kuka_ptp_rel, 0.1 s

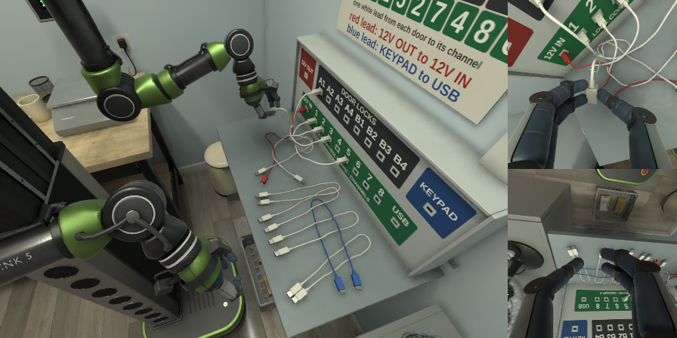R joints -9 -51 140 -42 -71 -77, 248 -261 166, 36 8 -93, -21 98 0, 23, tips 0 -21 146, 12 20 147, -12 20 147. L joints 0 -5 114 21 -102 44, 509 202 167, 58 12 -81, -54 -68 -49, 10, tips 0 14 144, 12 -14 146, -12 -13 147. Torso joints 822. Base. Camera 267 -428 657, 16 62 -76, 95 -30 -5

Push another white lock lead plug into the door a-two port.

R: GRIP(23.5)
L: PTP_REL {A1 -0.93, A2 -0.14, A3 0.86, A4 -4.00, A5 0.08, A6 -9.05}
L: GRIP(0.0)
